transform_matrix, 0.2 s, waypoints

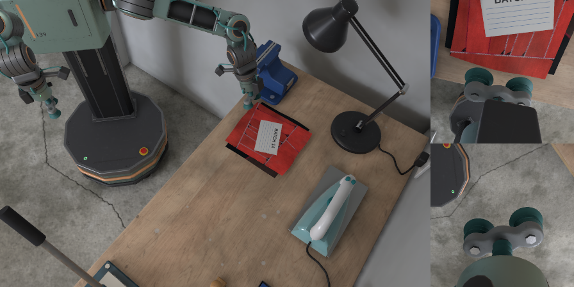R 486 24 223, 5 10 -99, 96 27 7, 40. L 465 610 123, 23 22 -95, 73 -68 2, 40. Camera 1134 382 1047, -50 8 -86, 14 99 1
right matrix: -0.279 0.959 0.047 0.486 0.957 0.273 0.096 0.024 0.079 0.072 -0.994 0.223; gripper: 0.040
left matrix: 0.640 0.732 0.233 0.465 0.699 -0.681 0.219 0.610 0.319 0.023 -0.948 0.123; gripper: 0.040

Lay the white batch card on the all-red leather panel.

right matrix: -0.279 0.959 0.048 0.486 0.957 0.273 0.096 0.024 0.079 0.072 -0.994 0.222
left matrix: 0.640 0.732 0.233 0.458 0.699 -0.681 0.219 0.604 0.318 0.023 -0.948 0.132
